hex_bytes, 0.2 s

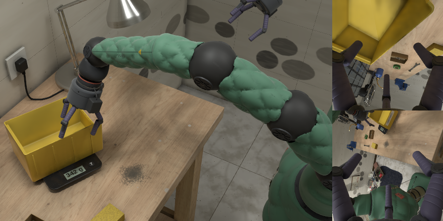R 232 749 1160, -73 53 -43, -25 37 89, 102. L -230 913 876, -34 91 -25, 93 36 5, 102. Camera 1073, 2 69 72, 100 -3 0

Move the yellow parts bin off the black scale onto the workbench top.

80280280480080080000180180191E8137FB7FA000
